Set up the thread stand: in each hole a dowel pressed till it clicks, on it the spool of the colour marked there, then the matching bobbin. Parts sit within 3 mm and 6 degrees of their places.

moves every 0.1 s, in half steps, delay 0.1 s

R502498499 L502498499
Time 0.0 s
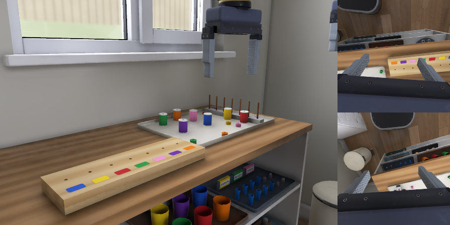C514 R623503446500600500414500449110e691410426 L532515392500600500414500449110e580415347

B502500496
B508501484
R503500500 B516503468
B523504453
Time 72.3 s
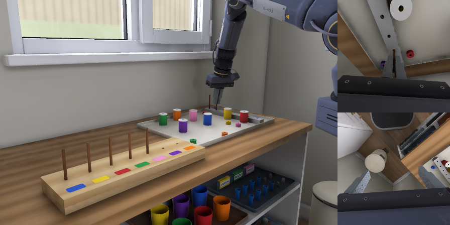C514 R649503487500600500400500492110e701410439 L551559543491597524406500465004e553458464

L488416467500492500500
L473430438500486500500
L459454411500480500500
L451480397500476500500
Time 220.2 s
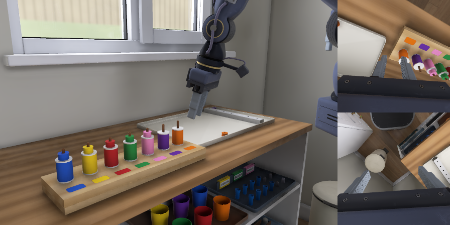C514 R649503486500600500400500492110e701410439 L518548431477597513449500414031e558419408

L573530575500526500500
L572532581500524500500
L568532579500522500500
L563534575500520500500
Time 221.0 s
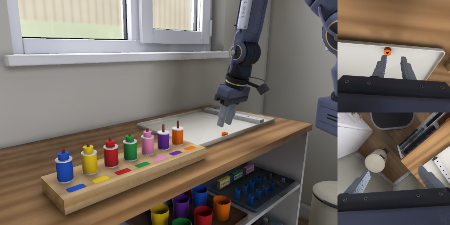C514 R649503487500600500400500492110e701410439 L544562461483597519425500433031e562428443

L504512512
L499504506
hold
hold
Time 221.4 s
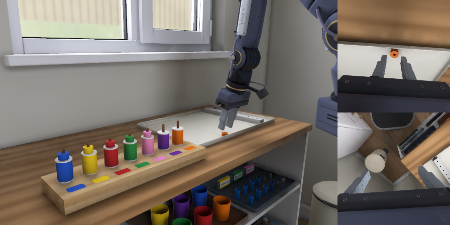C514 R649503486500600500400500492110e701410439 L545565465483597520424500435031e562431447

hold
L500510497e503512518
L500522497e499522526
L502524499e495524523
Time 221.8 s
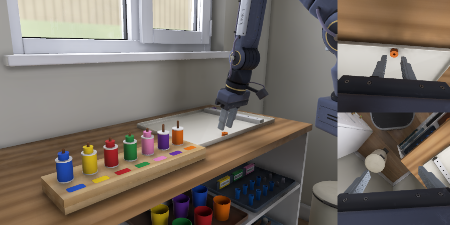C514 R649503486500600500400500492110e701410439 L545566465483597520424500435031e562431448

L502516499501500502486e493518515
L502512499
L502508499
L502504499
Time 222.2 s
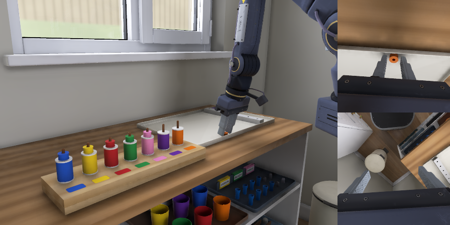C514 R649503486500600500400500492110e701410439 L545570464483597520424500435023e561436452

hold
hold
L502502499500500500497
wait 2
L498482494500500500496
L492460489500498500500
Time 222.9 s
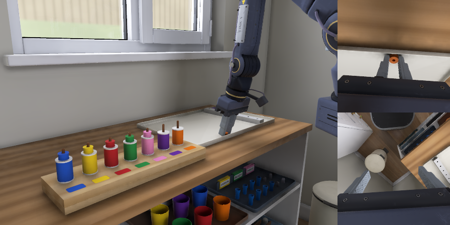C514 R649503486500600500400500492110e701410439 L545570464483596520424500435020e561435451

L475440476500492500500
L459434460500488500500
L446436448500484500500
L438444441500478500500
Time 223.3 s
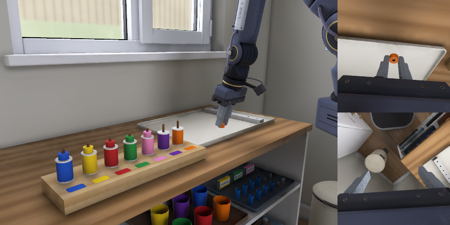C514 R649503486500600500400500492110e701410439 L540560460482596519428500431020e561426439

L431448434500474500500
L430452432500472500500
L430454432500470500500
L431456434500468500500
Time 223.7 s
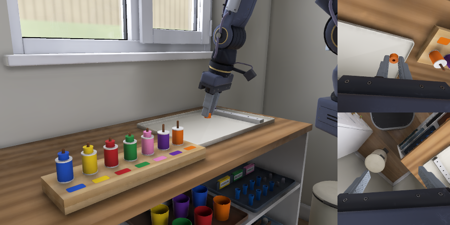C514 R649503486500600500400500492110e701410439 L526549447479596516441500420020e560419419

L434460434500466500500
L442466439498466501500
L453474448498470501500
L463484458501476502500
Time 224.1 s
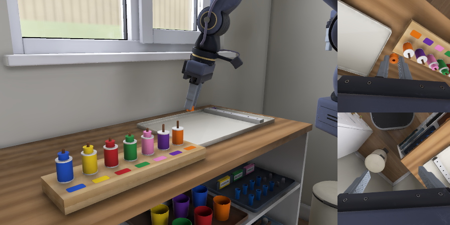C514 R649503486500600500400500492110e701410439 L512541433476597510462500408020e562417410

L471494469501484502500
L479502481500490500500
L487506489498494501500
L495506496
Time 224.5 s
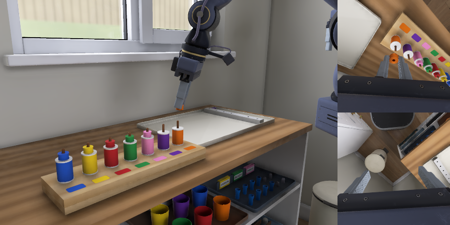C514 R649503486500600500400500492110e701410439 L505539427475596507474500403020e561417409

hold
hold
hold
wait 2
L502514496
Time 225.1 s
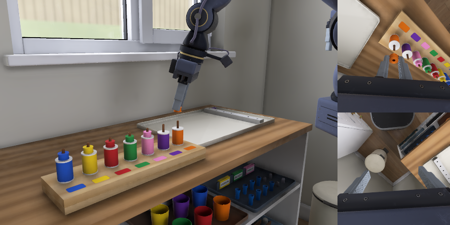C514 R649503486500600500400500492110e701410439 L504541427474596506475500403020e560418410

L502530496
L503530498
L502520499
L503518498
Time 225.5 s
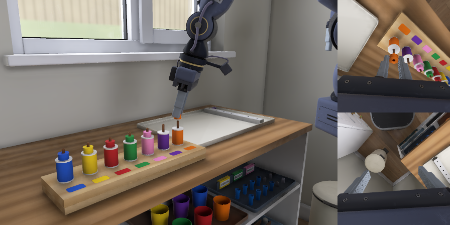C514 R649503486500600500400500492110e701410439 L504546426474596506475500403020e556420412

L502520499
L502522499
L502520499
L503514498
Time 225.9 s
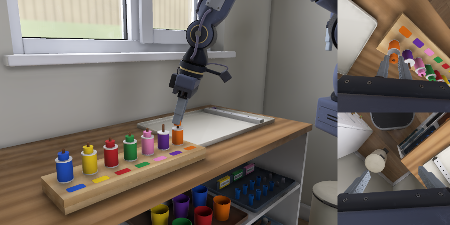C514 R649503486500600500400500492110e701410439 L504551426474596506475500403020e553423413

L503508498
L502502499
L502500499
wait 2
L502500499502500499511
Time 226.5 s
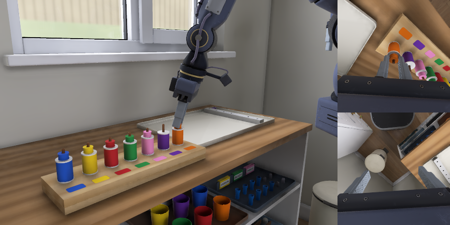C514 R649503486500600500400500492110e701410439 L504552426474596506475500403020e551424414

hold
L502500499500500500500
hold
hold
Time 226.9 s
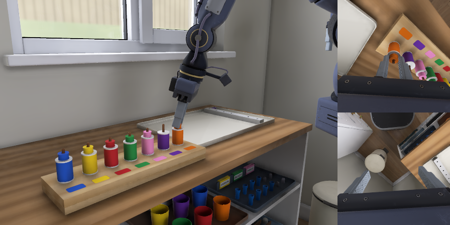C514 R649503486500600500400500492110e701410439 L504552426474596507475500403028e551424414

hold
hold
hold
L503476500
L505452507
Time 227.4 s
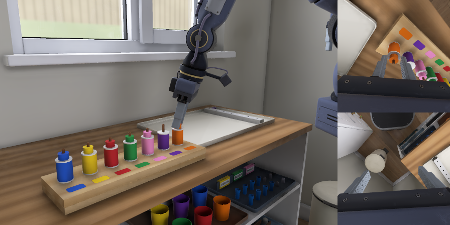C514 R649503486500600500400500492110e701410439 L504552426474596507475500403031e551425414

L514440530500504500500
L523444557500508500500
L532464583500512500500
L538488598500512500500
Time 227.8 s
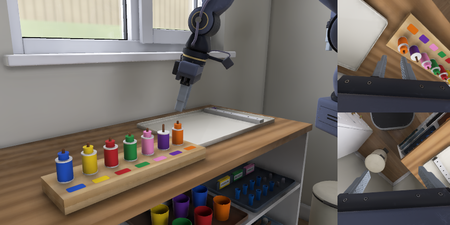C514 R649503486500600500400500492110e701410439 L507541435475596508472500404031e559418414

L539508603500512500500
L539514603500514500496
L539516603500514500500
L541516603500514500500
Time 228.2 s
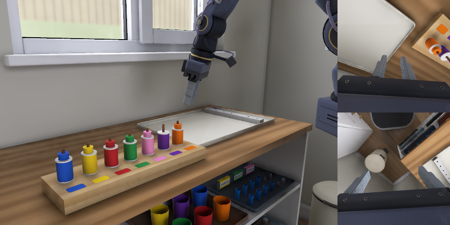C514 R649503487500600500400500492110e701410439 L515543457476597509463500407031e562419424

L540516604501514502500
L539516600503514500500
L539516600502514499500
L540516604502514499500
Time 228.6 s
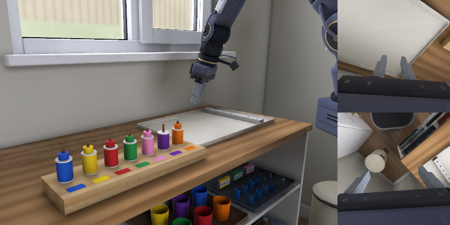C514 R649503486500600500400500492110e701410439 L523547482477597512452500412031e565425441

L540516604500512500500
L540516601500512500500
L539516600500514500500
L538516601501514502500
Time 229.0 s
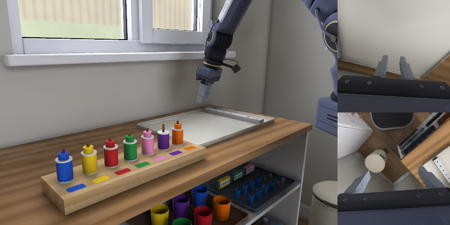C514 R649503487500600500400500492110e701410439 L530550501478597514445500416027e568430451

L539516603501514502500
L540516601502514499500
L541516603502514499500
L539516603500512500500
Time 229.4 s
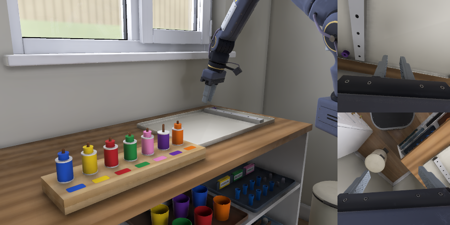C514 R649503486500600500400500492110e701410439 L538554523480597516437500422027e571439463

L540516604501514502500
L539516600503514500500
L538518591502512499500
L536520582500512500500
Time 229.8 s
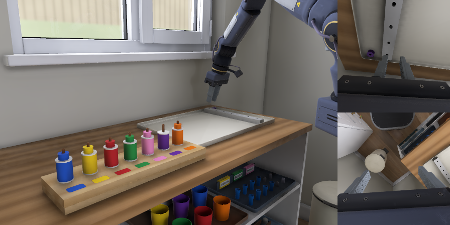C514 R649503487500600500400500492110e701410439 L546558545481597518430500429027e575452473

L530522567501510502500
L524522551503506500500
L510518532502504499500
L503514518
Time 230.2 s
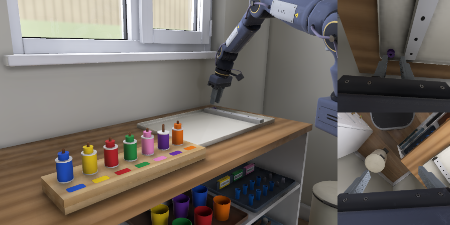C514 R649503487500600500400500492110e701410439 L552564559483597519426500433027e578468481

L499508508
L501504504
hold
hold
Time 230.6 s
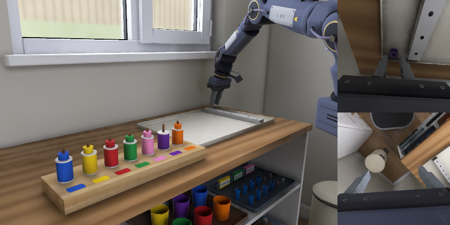C514 R649503486500600500400500492110e701410438 L552565560483597519425500433027e578470482

hold
L500508497
L502518499
L502522499
L500516500501500502490
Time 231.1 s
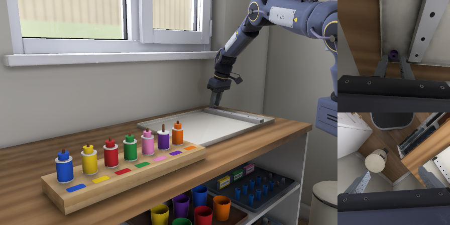C514 R649503486500600500400500492110e701410439 L552567560483597519425500433027e578472482

L499510498
L500508497
hold
hold
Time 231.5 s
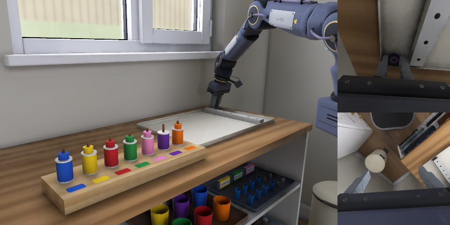C514 R649503486500600500400500492110e701410439 L551571560482596520425500433020e578474483

hold
hold
L500478493500500500496
L496454483500498500500
L487436460500494500500
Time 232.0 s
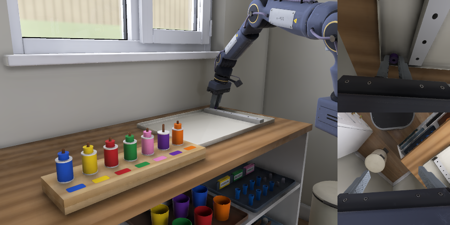C514 R649503487500600500400500492110e701410439 L551568560482596520426500433019e578473482

L476436436500492500500e478412462
L465446412500488500500
L460462399499486498500
L458474393497486500500
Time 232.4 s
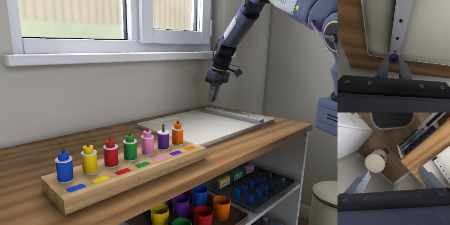C514 R649503486500600500400500492110e701410439 L545557545481596519430500428019e574455475

L458480393498486501500
L459482391500484500500
L457480388500484500500
L457482391498486501500
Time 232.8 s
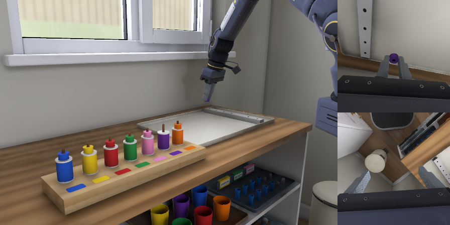C514 R649503486500600500400500492110e701410439 L535552520479596516440501420019e570438461

L457482391498486501500
L458482393500484500500
L458482393500484500500
L457482391499486498500
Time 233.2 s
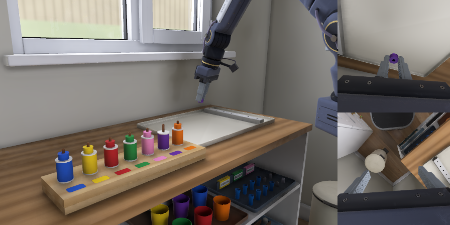C514 R649503486500600500400500492110e701410439 L527549500477596514447500415019e567431452

L458480393499486498500
L458480393500484500500
L461482393500484500500
L459482391498486501500
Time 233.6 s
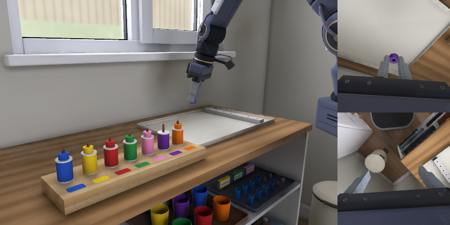C514 R649503486500600500400500492110e701410439 L518545477477597512457501410019e563425439

L458482393498486501500
L457482391500486500500
L458482393500484500500
L458480393500484500500
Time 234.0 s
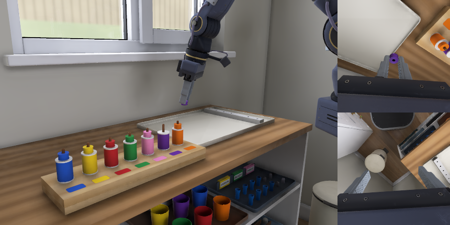C514 R649503486500600500400500492110e701410439 L509542455475597509467501406019e560421426

L459482391500486500500
L463484396500486500500
L465486400498486501500
L472492412498488501500
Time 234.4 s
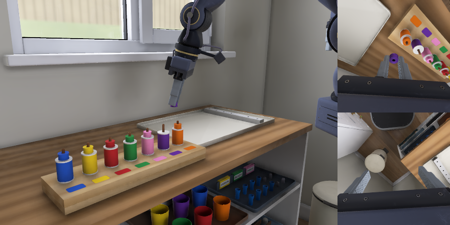C514 R649503486500600500400500492110e701410439 L501539433475597506477500403019e559419414

L477498426500490500500
L482506447500492500500
L487510468
L491510484
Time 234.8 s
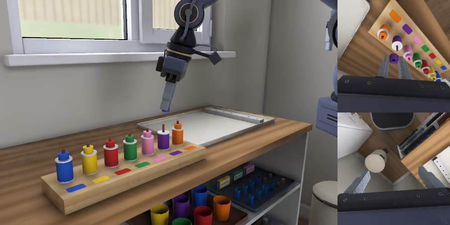C514 R649503486500600500400500492110e701410439 L496539419474597504484500401019e557419410

L495506493
hold
hold
L502498499
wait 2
L500514497
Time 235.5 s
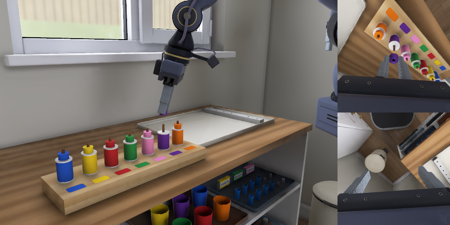C514 R649503486500600500400500492110e701410439 L494541418474597504484500401019e555420410

L500528497
L502530499
L502520499
L503518498
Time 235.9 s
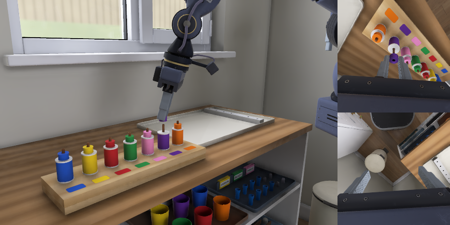C514 R649503486500600500400500492110e701410439 L494545418474597504484500401019e552423411

L503520498
L502522499
L502520499
L502516499
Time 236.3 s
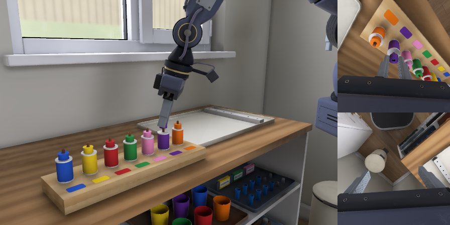C514 R649503486500600500400500492110e701410439 L494550418474597504483500401019e549426411

L502508499
hold
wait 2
L502500499500500500512
hold
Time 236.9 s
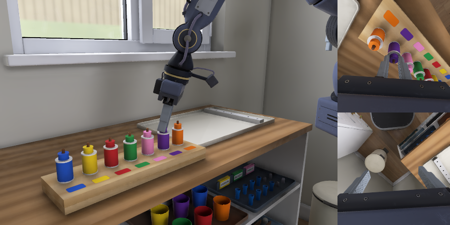C514 R649503486500600500400500492110e701410439 L494552418474597504484500401019e547427411

hold
hold
hold
hold
L505476497
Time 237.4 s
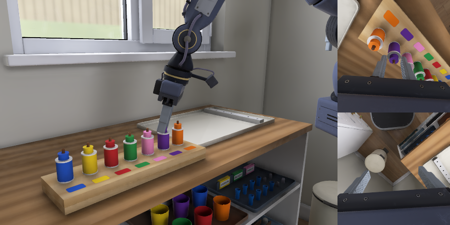C514 R649503486500600500400500492110e701410439 L494553418474597504484500401031e547427412

L509452496
L522432497
L535422494501498502539
L549422492
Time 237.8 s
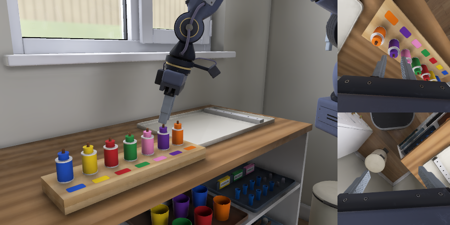C514 R649503486500600500400500492110e701410439 L496545417474597504484500401031e554422410

L559432490500500500500
L555448491
L544462493
L533472494
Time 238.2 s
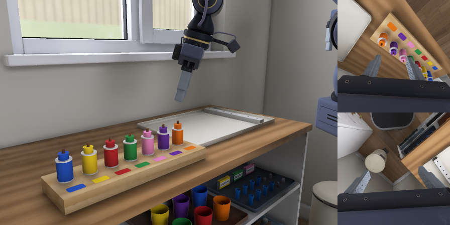C514 R649503486500600500400500492110e701410439 L507531416473596504484500401064e570412404

L521482495
L512490496
L506494498
hold
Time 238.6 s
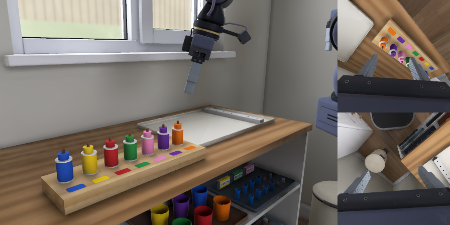C514 R649503486500600500400500492110e701410439 L512526415474596504484500401070e576410400

hold
hold
L502498499
hold
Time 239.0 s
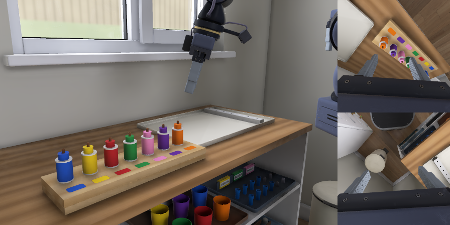C514 R649503486500600500400500492110e701410439 L512526415474596504484500401070e576410400

hold
hold
hold
hold
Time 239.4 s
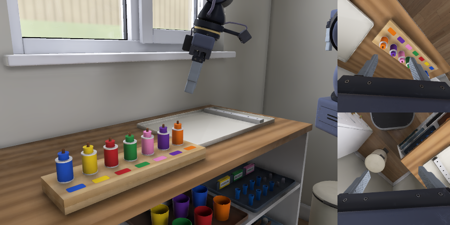C514 R649503486500600500400500492110e701410439 L512526415474596504484500401070e576410400

done
